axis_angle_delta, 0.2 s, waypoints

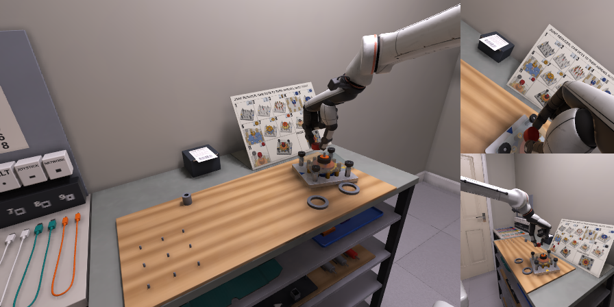R 565 -242 947, -1 2 -100, 97 -23 -1, 10, tips 22 45 176, 22 90 178, 10 64 89, -14 61 80, -31 59 72. Base. Camera 187 414 1257, 71 -56 -42, -65 -76 -8

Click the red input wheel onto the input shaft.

position: -0.1 -3.6 -0.9; rotation: -0.38 -0.14 -0.91 1.6; gripper: 0.0; thumb: 0.3 2.4 -0.8; index: 0.4 -2.4 -0.8; middle: 0.0 0.0 0.0; ring: -0.1 0.0 0.0; little: 0.1 -0.1 0.1
base: 0.0 0.0 0.0
